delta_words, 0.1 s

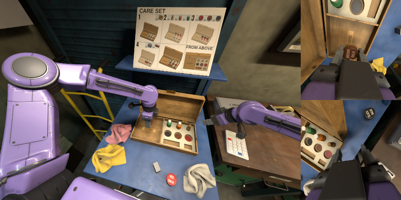R 338 480 335, -24 87 44, 88 0 47, 62. L -7 490 328, 0 100 -1, -24 -1 -97, 44. Base. Camera 1411, 0 69 72, 100 0 0

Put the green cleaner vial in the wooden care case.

R right 30 down 18 away 36 tipaway 0 L right 45 down 5 near 12 tipaway 1 close 6 B500500500
